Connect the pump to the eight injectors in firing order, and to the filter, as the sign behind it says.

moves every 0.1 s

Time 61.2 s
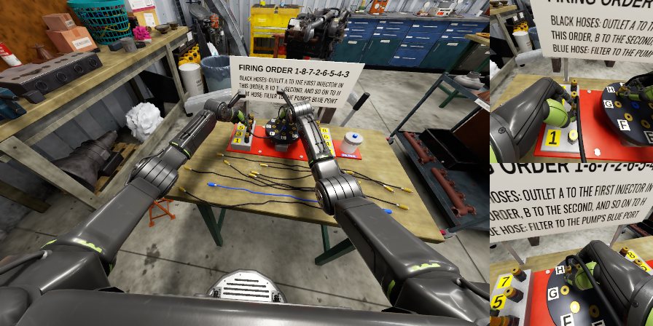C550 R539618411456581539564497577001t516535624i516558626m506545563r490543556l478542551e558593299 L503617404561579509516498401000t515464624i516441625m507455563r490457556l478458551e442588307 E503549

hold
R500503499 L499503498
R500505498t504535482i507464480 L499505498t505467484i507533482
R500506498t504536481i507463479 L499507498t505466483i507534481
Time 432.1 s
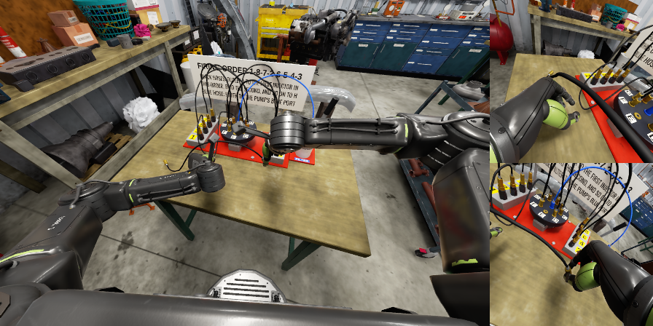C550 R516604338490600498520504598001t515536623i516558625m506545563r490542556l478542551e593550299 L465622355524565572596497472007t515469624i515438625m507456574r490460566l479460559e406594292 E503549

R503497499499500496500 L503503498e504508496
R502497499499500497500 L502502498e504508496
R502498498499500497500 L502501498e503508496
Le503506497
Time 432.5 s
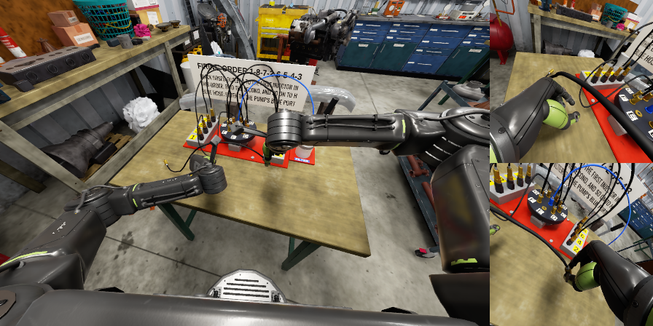C550 R517604337495600496521504598001t515536623i516558625m506545563r490542556l478542551e591549300 L466623355524565572596497472007t515469624i515438625m507456574r490460566l479460559e408598290 E503549

L501499499
hold
hold
hold
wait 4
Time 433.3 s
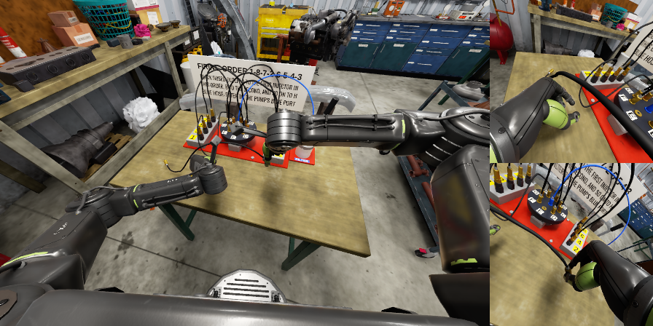C550 R517604337495600497520504598001t515536623i516558625m506545563r490542556l478542551e591549300 L466623355524565572596497472007t515469624i515438625m507456574r490460566l479460559e408598290 E503549

R503498498500500498500 L498500492t500505500i500495500e499506494
R506497496500501496500 L496501484e497513487
R510497494499501494500 L494502477e496518481
R514499492499501492500t505527488 L493503473e495521476
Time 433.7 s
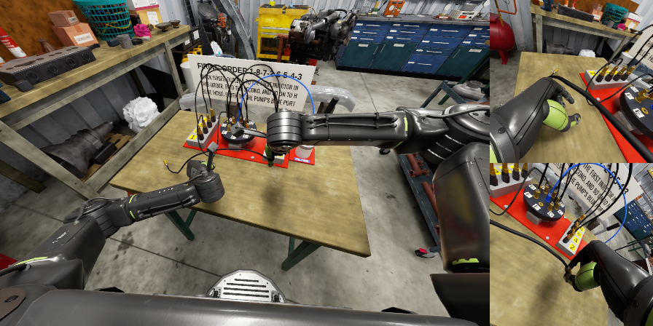C550 R521603336502600496522504598001t515536623i516558625m506545563r490542556l478542551e591547300 L464624348524565572596496472014t515473624i515433625m507456574r490460566l479460559e407603285 E503549

R519503491499501490500 L491503471e494520472
R522507490498501488500 L489502471e493518470
R522509491497501487500 L487501473e491514472
R522512491497501487500 L486500477e490510474
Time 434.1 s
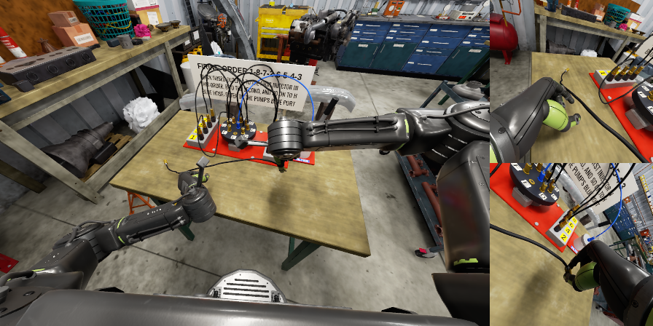C550 R531607332519598493524503597001t516536624i516558625m506545563r490542556l478542551e591546300 L459625336524565572596496472014t515474624i515433625m507456574r490460566l479460559e403610272 E503549

R521514491498501487500 L486499480e490507476
R521515491498501487500 L485498482e490505476
R520516491497501487500e495500502 L484498484e489503476
R520517491497500488500e492493503 L483497487e488500476
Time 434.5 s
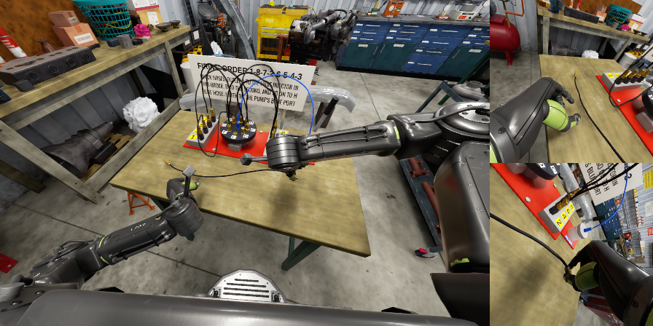C550 R540614329538592489525502597001t516535624i516558625m506545563r490542556l478542551e590547300 L452625329524565572596496472014t515474624i515433625m507456574r490460566l479460559e398613261 E503549

R520517491497500487500e492495503 L481496490e487498477
R520518491497501487500e492503504 L479496493e486496478
R520520491497501487500 L478496496e483490483
R520520492498500488500 L478495498e480483488
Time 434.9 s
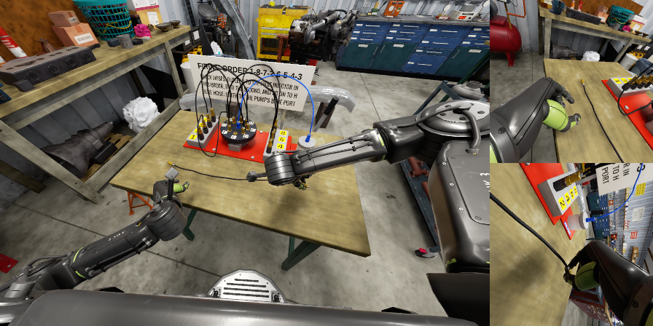C550 R550622325555582485526501597001t516535624i516558625m506545563r490542556l478542551e587547302 L443623327524565572596496472014t515474624i515433625m507456574r490460566l479460559e392610252 E503549

R519519492498500488500 L478495500
R517518492497500489500 L478495502
R514515493498500491500 L481496502
R511511495499500493500 L486496501
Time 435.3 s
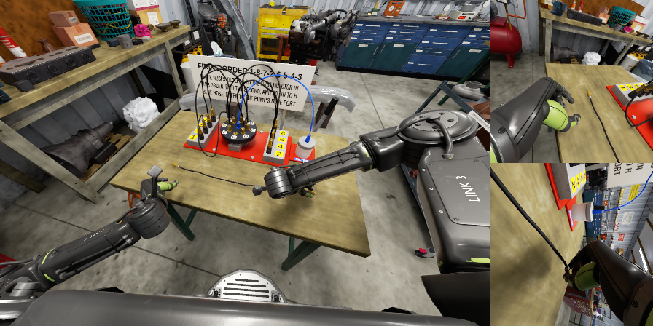C550 R557629322567573482526500597001t516535624i516558625m506545563r490542556l478542551e584552303 L434622328524565572596496472014t515474624i515433625m507456574r490460566l479460559e383602248 E503549

R508508496499500495500 L491496501
R506505497499500497500 L494497501
R504503498
R502500498500500499500 L499499499
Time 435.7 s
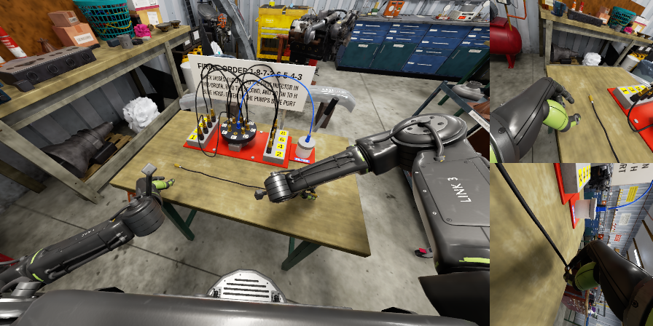C550 R559632322569570482526500597001t516535624i516558625m506545563r490542556l478542551e583554304 L431622328524565572596496472014t515474624i515433625m507456574r490460566l479460559e381599247 E503549

hold
L501499499
L501499499500500501500
L501498500499501502500
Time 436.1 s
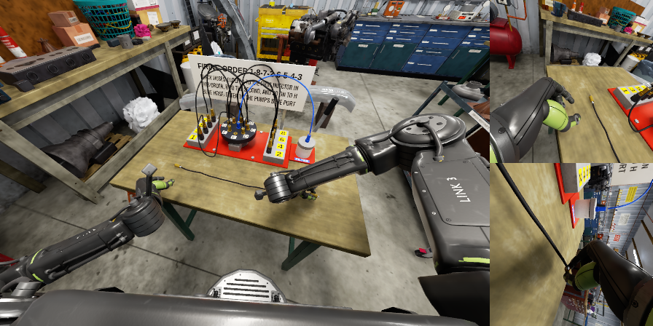C550 R559631321570569482526500597001t516535624i516558625m506545563r490542556l478542551e583554304 L431622328523566572596497472014t515474624i515433625m507456574r490460566l479460559e381599247 E503549

R501500500 L500497501499503504500
L499497502498504505500
R500500499 L498497503497504506500
L498495504497505508500
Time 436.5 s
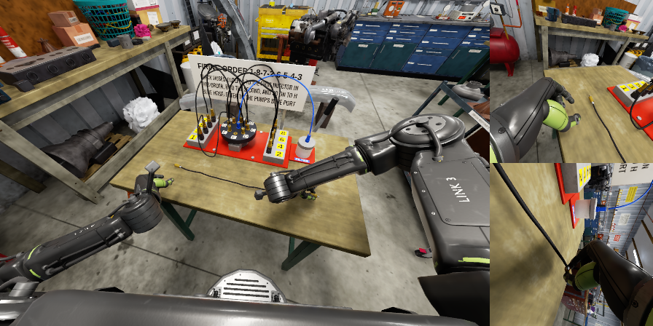C550 R559632322570569482526500597001t516535624i516558625m506545563r490542556l478542551e583555304 L430621330522570568594503466014t515474624i515433625m507456574r490460566l479460559e380597248 E503549

L498495504496506509500
R500499499 L497495505495507511500e495489509
L496494506495509513500
R500500499 L496494507495510514500
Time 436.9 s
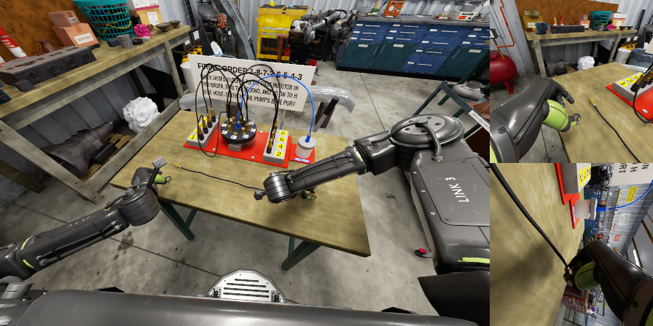C550 R559632322570569482526500597001t516535624i516558625m506545563r490542556l478542551e583555304 L428619332517578560588516454014t515474624i515433625m507456574r490460566l479460559e378592251 E503549

L497494508494510514500
R500500500 L497494508494510515500
L497495508493510515500
R500500499 L497496508493510515500
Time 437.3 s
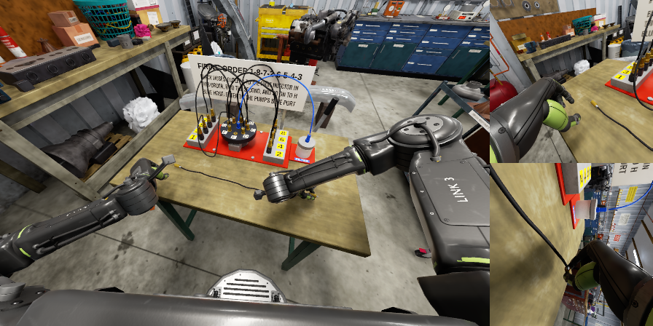C550 R558632322570569482526500597001t516535624i516558625m506545563r490542556l478542551e583555304 L426618336507586550574529440014t515474624i515433625m507456574r490460566l479460559e377589255 E503549

L498496509494510515500
R500499499 L498496509494510515500
R499499499 L498497509494510514500
L498498509494510514500
